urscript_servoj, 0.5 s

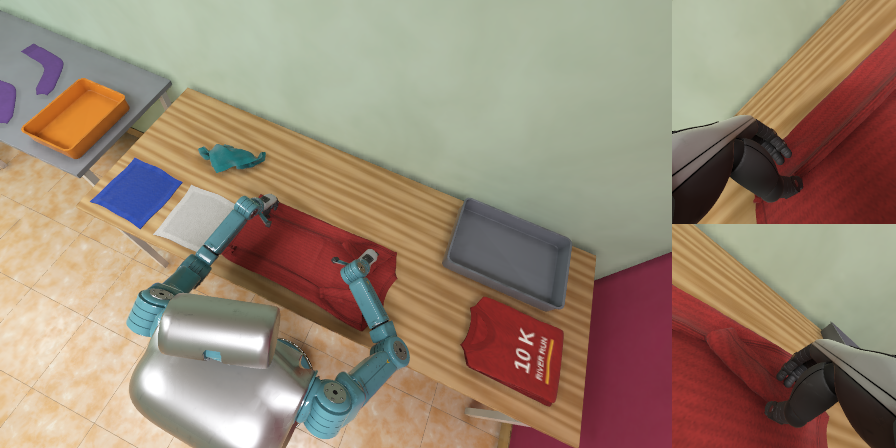R joints 51 28 -63 90 11 -77 74, 575 -179 33, 9 -2 -100, 95 -31 9, 34, tips 15 23 124, 21 71 126, 4 72 125. L joints 35 18 -15 81 16 -67 12, 601 269 29, 1 0 -100, -100 0 -1, 29, tips 15 -25 124, 21 -69 125, 4 -69 125. Torso joints 322. Base. Camera 77 -178 1296, 43 13 -90, 44 -90 8
servoj([0.8863, 0.4952, -1.0968, 1.5747, 0.1875, -1.3443, 1.2918]) # right
rq_move(166) # right
set_thumb([0.015, 0.023, 0.124]) # right
set_index([0.021, 0.071, 0.126]) # right
set_middle([0.004, 0.072, 0.125]) # right
servoj([0.6030, 0.3171, -0.2581, 1.4162, 0.2793, -1.1763, 0.2100]) # left
rq_move(177) # left
set_thumb([0.015, -0.025, 0.124]) # left
set_index([0.021, -0.069, 0.125]) # left
set_middle([0.004, -0.069, 0.125]) # left
set_torso([0.322])
set_base([0.000, 0.000, 0.0000])

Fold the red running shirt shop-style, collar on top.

servoj([0.8751, 0.4880, -1.1006, 1.5524, 0.1748, -1.3228, 1.2968]) # right
rq_move(164) # right
set_index([0.021, 0.072, 0.126]) # right
set_middle([0.004, 0.072, 0.126]) # right
servoj([0.5969, 0.3128, -0.2602, 1.3951, 0.2753, -1.1502, 0.2075]) # left
rq_move(176) # left
set_thumb([0.015, -0.024, 0.124]) # left
set_middle([0.004, -0.068, 0.125]) # left
set_base([0.000, 0.000, -0.0001])
